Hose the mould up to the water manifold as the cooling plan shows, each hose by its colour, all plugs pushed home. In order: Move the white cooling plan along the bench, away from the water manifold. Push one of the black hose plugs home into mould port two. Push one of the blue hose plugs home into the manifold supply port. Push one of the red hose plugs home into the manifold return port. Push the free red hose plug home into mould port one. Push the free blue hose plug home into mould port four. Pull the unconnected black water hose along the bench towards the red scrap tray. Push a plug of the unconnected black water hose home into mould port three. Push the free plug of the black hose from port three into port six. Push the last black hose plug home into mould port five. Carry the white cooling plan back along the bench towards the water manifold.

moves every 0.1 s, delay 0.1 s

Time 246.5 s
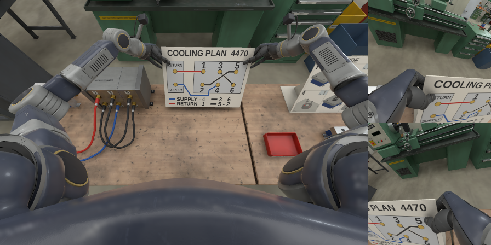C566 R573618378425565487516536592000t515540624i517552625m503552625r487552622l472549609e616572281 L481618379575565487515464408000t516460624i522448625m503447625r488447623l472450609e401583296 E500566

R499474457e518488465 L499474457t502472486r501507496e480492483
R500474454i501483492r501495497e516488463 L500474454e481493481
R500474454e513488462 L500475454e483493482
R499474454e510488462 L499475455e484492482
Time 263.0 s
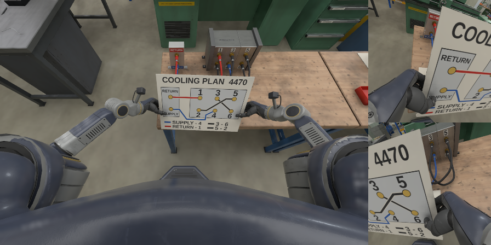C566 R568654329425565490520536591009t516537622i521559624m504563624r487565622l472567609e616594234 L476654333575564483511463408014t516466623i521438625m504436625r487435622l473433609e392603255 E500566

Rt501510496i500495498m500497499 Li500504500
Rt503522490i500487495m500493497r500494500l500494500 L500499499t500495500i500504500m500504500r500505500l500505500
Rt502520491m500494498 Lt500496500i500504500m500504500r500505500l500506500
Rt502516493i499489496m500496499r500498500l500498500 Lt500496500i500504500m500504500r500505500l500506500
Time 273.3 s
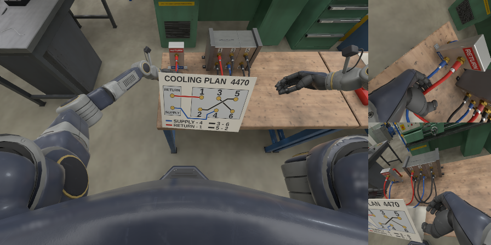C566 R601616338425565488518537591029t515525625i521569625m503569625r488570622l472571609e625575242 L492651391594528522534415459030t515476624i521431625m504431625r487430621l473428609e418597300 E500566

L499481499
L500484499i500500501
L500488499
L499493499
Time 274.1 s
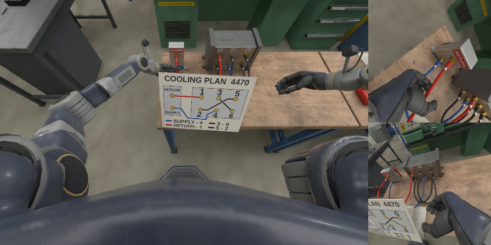C566 R601616338425565488518537591029t515525625i521569625m503569625r488570622l472571609e625575242 L492644391594528521534415459030t515476624i521430626m504431625r487430621l473428609e415594300 E500566

L499516499
L499521499
L496522498
L488513496i499499500
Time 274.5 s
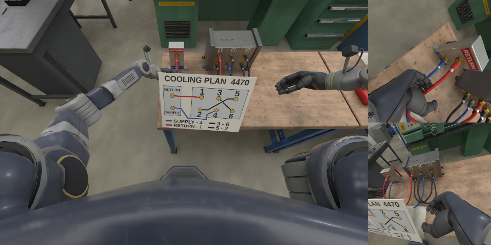C566 R601616338425565488518537591029t515525625i521569625m503569625r488570622l472571609e625575242 L492651391594528521534415459030t515476624i522432625m504431625r487430621l473428609e418596300 E500566

L480501494
L476494493
L476493493
L480493494
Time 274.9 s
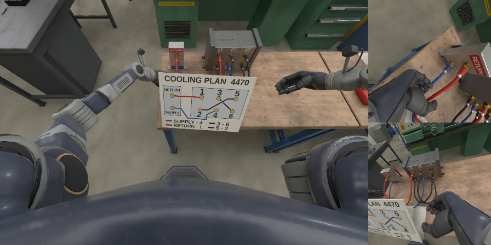C566 R601616338425565488518537591029t515525625i521569625m503569625r488570622l472571609e625575242 L484654389594528522534415459030t515476624i521431625m504431625r487430621l473428609e415598296 E500566

L485494495e490497496
L491497497
hold
hold
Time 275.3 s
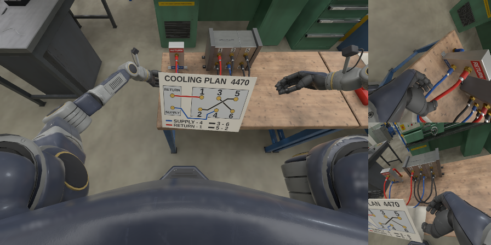C566 R601616338425565488518537591029t515525625i521569625m503569625r488570622l472571609e625575242 L478652388594528522534415459030t515476624i521431625m504431625r487430621l473428609e410598294 E500566

hold
R495505498 L498498494502502501500
R491511496 L495496489503505503500
R488515495500501500500 L492495484505507504500
R488517496 L491494481506509505500
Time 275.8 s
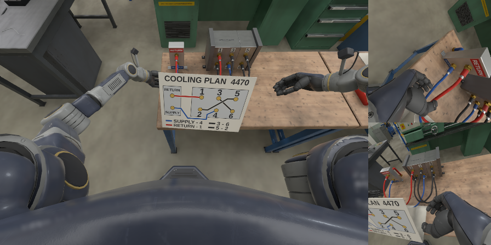C566 R600618338425565488518537591029t515525625i521569625m503569625r488570622l472571609e624576241 L477651386594529520535417457030t515476624i521431625m504431625r487430621l473428609e408598292 E500566

R487518495501501500500e497508496 L491494477508511506500
R487518495501501500500 L490493474509512507500
R487519496500502500500 L488491471510514507500e482499480
R487519496 L487490469511515508500e481497479
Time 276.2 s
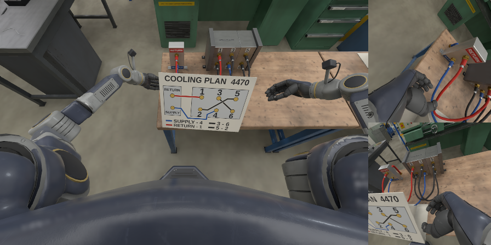C566 R594627336425565490519536591029t515525625i521569625m503569625r488570622l472571609e623580239 L473649376593536508534426442030t515476624i521431625m504431625r487430621l473428609e402599285 E500566

R488518495 L487491469511516509500
R488518495500501500500 L487491468511516509500
R487518496 L487490468511516509500
R487518496500501500500 L488491468511516508500e485495476
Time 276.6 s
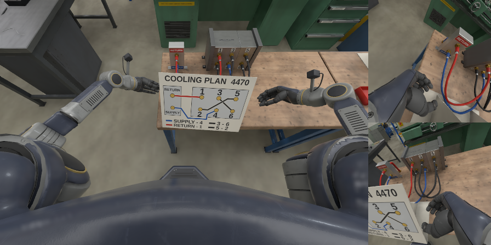C566 R589635335424565491521537591029t515525625i521569625m503569625r488570622l472571609e621585237 L468645363587548495527441424030t515476624i521431625m504431625r487430621l473428609e394598274 E500566

R488518495 L488491468511516508500
R487518495 L490492467510515508500
R484516494501501500500 L503501468508512507500
R483514494e496506496 L517512471506508505500
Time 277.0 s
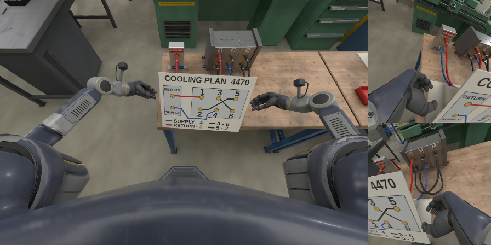C566 R583643333424565492522537590029t515525625i521569625m503569625r488570622l472571609e618590236 L462642348578561484515458410030t515476624i521431625m504431625r487430621l473428609e388596263 E500566

R483513493 L525518477503504502500
R482512493 L526519483
R482512494 L522517488e508509501
R483512494t500504499i500497500m501496500r500495500l501495500 L518513491t500496500i500503500m500503500r500504500l500504500
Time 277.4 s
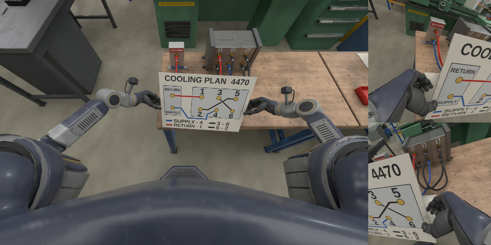C566 R576650331424565493522536591029t515525625i521569625m503569625r488570622l472571609e616593234 L471649338574565482510464407030t515476624i521431625m504431625r487430621l473428609e390601258 E500566

R485510494i500496500 L513510492t500495500i500504500m500504500r500505500l500505500
R490506495t500506499i500496500m500495500r500494500l500495500 L509507494t500495500i500504500m500504500r500505500l500505500
R495502497t500504500i500496500m500495500r500494500l500495500 Lt500495500i500504500m500504500r500505500l500505500
Ri500496500m500495500r500494500l500495500 Lt500496500i500504500m500504500r500505500l500505500
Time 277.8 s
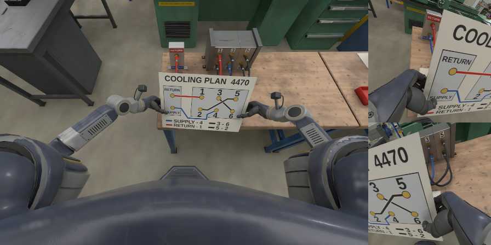C566 R570654329424565493522536591021t515529624i521565625m504565625r488565622l473567609e615595233 L477654335574565482510464407022t515471624i521434625m504435625r488435621l472433609e393604258 E500566

Rt500503500i500496500m500495500r500494500l500495500 Lt500496500i500504500m500504500r500505500l500505500
Rt500503500i500496500m500495500r500494500l500495500 Lt500496500i500505500m500504500r500505500l500506500
Rt500504500i500496500m500495500r500494500l500495500 Lt500496500i500505500m500504500r500505500l500506500
Rt500504500i500496500m500495500r500494500l500495500 L500499498t500495500i500505500m500504500r500505500l500506500
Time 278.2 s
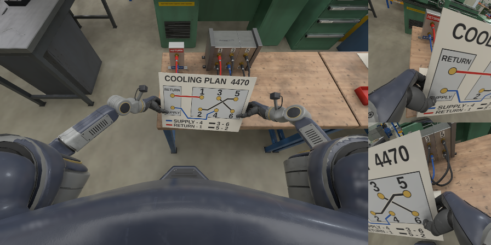C566 R569654329424565493522536591011t515533624i521560625m504558625r488557622l472560609e614595233 L478654335574565482510463407012t515466624i521439625m504440625r487441622l472440609e393604258 E500566

Rt500504500i500495500m500495500l500495500 Lt500495500i500505500m500504500r500505500l500505500
Rt500504500i500495500m500495500l500496500 Lt500495500i500505500m500504500r500505500
Rt500499500i500495500m500497500 Lt500500499i500505500m500504500r500501500
Rt500505498i500498499m500499499r500498499l500496500 Lt500501499m500504500
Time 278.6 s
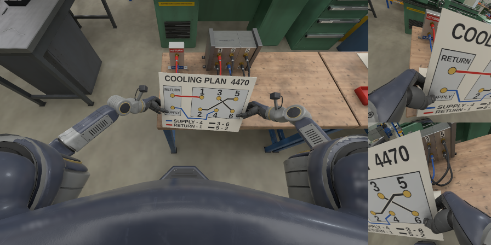C566 R569654329424565493522536591002t515536625i521554625m504552626r487552622l472554609e614595233 L478654335574565482510464407002t515462625i521446626m504445625r487446622l472446609e393604258 E500566

Rt501518493i500493496m500496497r500496498 Lt500491498i500503499m500500499r500502499l500503500
Rt503528488i499489494m500494496r501496498 Lt502478493i499508496m500502498r501503499
Rt504530486i499487494m501492496r501495498 Lt504469487i499513494m500505497r501504498
Rt504528487 Lt504468484i499516492m500507496r501506498
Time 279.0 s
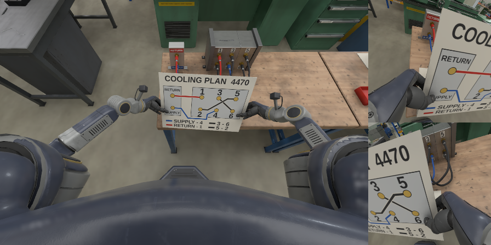C566 R569654329424565493522536591000t515538624i521552624m504552625r487552622l472550609e614595233 L478654335574565482509464407000t515461625i521447626m504446625r487446622l472449610e393604258 E500566

Rt503527487 Lt504470485i499517492m501508496r501506497
Rr501494497 L499500500
hold
L499500499500500500500
hold
L499500500
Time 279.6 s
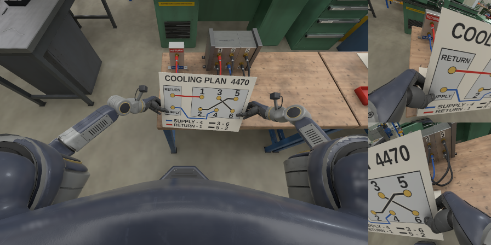C566 R569654329424565493522536591000t515539623i521552624m505552625r487552622l472550609e614595233 L478654335574565482509464407000t516459624i522447625m505446624r488446622l472450609e393604258 E500566

R498500499499501500500 L499500502500501500500
R496500500499502500500 L498500505
R495500500500503499500 L497500508500502500500
R495500500500503500500 L496500510500502500500
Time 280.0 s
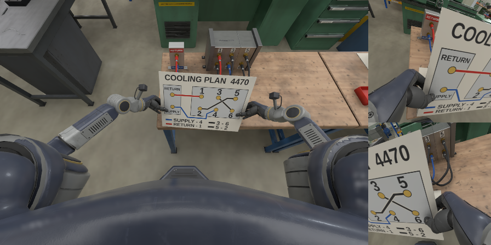C566 R569654329424565493523536590000t515539623i521552624m505552625r487552622l472550609e614595233 L477654336574565481508464407000t516459624i522447625m505446624r488446622l472450609e393603260 E500566

R495500500500503500500 L496500511500503501500
R495500501 L495500512500503501500
R496500501499503500500 L495500511500503500500
R496499500499503500500 L496500510500502500500
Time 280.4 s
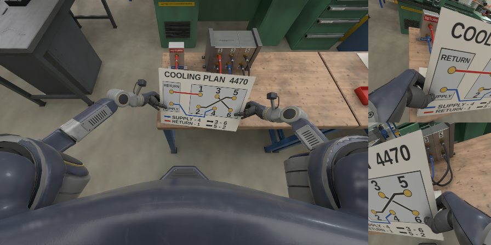C566 R567654330424565496526536590000t516539623i521552624m505552625r487552622l472550609e614596233 L476654341572565477504464407000t516459624i522447625m505446624r488446622l472450609e393602265 E500566

R496499500500503500500 L497500508500501500500
R497500500 L497500505500501500500
R498500500500502500500 L498500502
hold
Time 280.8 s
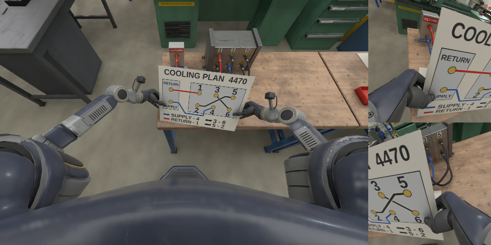C566 R565654330424565499529536588000t516539623i521552624m505552625r487552622l472550609e614596232 L475654345572565475500464407000t516459624i522447625m505446624r488446622l472450609e393601268 E500566

hold
Rt502521491i499490495m500493496r501495498 Lt502477490i498513494m500505498r500504498
Rt501507498i500497499m500498499r500498499 Lt501492497i499504498m500502499r500502499
Rt500499500i500501500m500501500r500501500l500501500 Lt500501500i500499500m500499500r500499500l500499500
Rt500498500i500502500m500502500r500502500l500503500 Lt500502500i500498500m500498500r500498500l500497500
Rt500498500i500503500m500503500r500504500l500504500 Lt500502500i500497500m500497500r500496500l500496500
R499499499t500497500i500504500m500505500r500505500l500505500 Lt500503500i500496500m500496500r500495500l500495500
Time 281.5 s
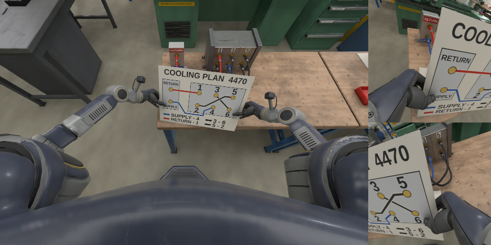C566 R565654331424565500530536588001t515536624i521553624m505553625r487553622l472551609e614596232 L474654345572565475501464407002t516462625i522446626m505445625r488445622l472449609e394601268 E500566

Rt500488500i500513501m500514500r500515500l500518500 L500499499t499512499i500488500m500488500r500490500l500486500
Rt500488500i500513501m500514500 Lt499514499i500487500m500488500r500490500l500483500
Rt500492500r501510500 Lt500510500r500491500
Ri500504500l501505500 Lt500504500i499496500m499497501
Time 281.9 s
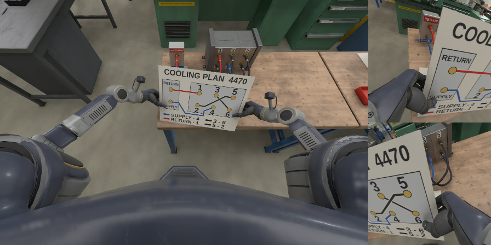C566 R565654330424565500531536588018t515529624i521562625m505563625r487564622l472564609e614596232 L474654345572565475501463407017t515469624i522437625m505436625r488437622l472438610e394601268 E500566

Ri500502500
Ll500499500
Rm499500500
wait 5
R501499499 L499499500
R504497500 L496497502e497496504
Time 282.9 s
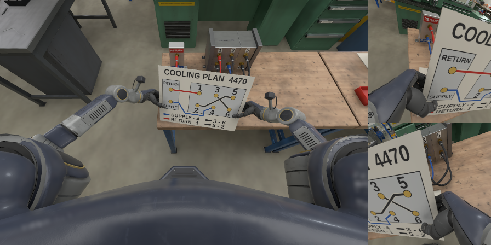C566 R565654330424565500531536588030t515524624i521569625m504569625r488570622l473572609e614596232 L475654345572565475501463407030t515476624i521431625m504431626r488430622l472428609e394601268 E500566

R509494501499500499500e506493504 L492494505
R515489502e507490504 L487490508
R520486504e506491502 L482486510
R525482505e506491502 L477481513
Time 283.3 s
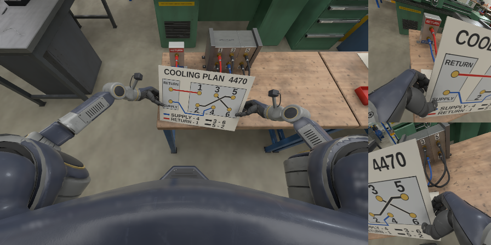C566 R569652331424566499531537588030t515524624i521569625m504569625r488570622l473572609e616593233 L471652347572565475501463407030t515476624i521431625m504431626r488430622l472428609e392599269 E500566

R528477505e507488503 L474477514
R529468505e509484502 L474468509
R527459503e510480501 L475460502
R523455501e510478500 L478455496
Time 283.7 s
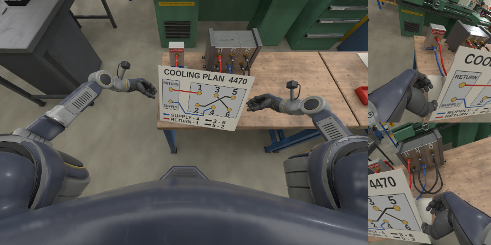C566 R581641334424566499531537588030t515524624i521569625m504569625r488570622l473572609e619588233 L461642353572565475501463407030t515476624i521431625m504431626r488430622l472428609e388593270 E500566

R520456500e509479501 L482455493
R517461500e507483501 L485461493500500500500
R514466500e506484502 L487466494
R511473500e505486502 L490472496
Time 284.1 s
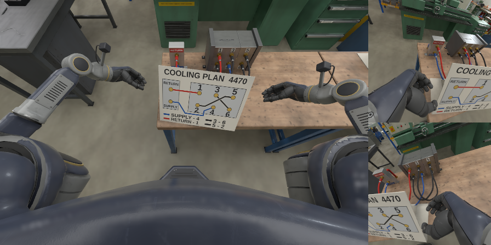C566 R591623335425566499531537588030t515524624i521569625m504569625r488570622l473572609e623579233 L453623351572565475501464407030t515476624i521431625m504431626r488430622l472428609e383584267 E500566

R509479500e504489502 L492479497
R505488500 L495489497
R501496499
hold
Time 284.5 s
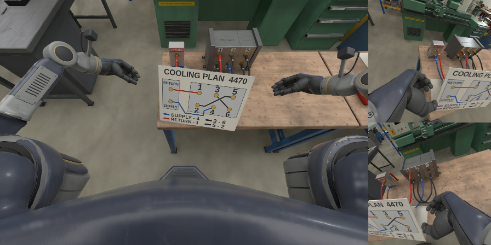C566 R594614335424566499531537588030t515524624i521569625m504569625r488570622l473572609e624574233 L449614350572565475501463407030t515476624i521431625m504431626r488430622l472428609e380580266 E500566

hold
hold
L500499499
hold
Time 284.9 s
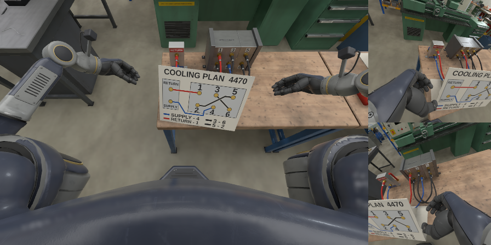C566 R594614335424565499531537588030t515524624i521569625m504569625r488570622l473572609e624574233 L449614350572565475501463407030t515476624i521431625m504431626r488430622l472428609e380580266 E500566

hold
hold
hold
hold
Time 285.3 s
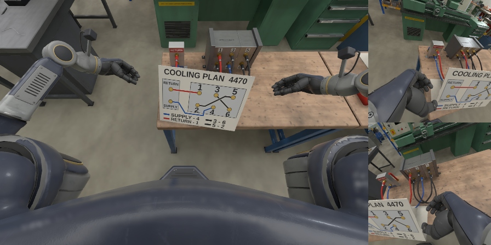C566 R594614335424565499531537588030t515524624i521569625m504569625r488570622l473572609e624574233 L449614350572565475501463407030t515476624i521431625m504431626r488430622l472428609e380580266 E500566

done
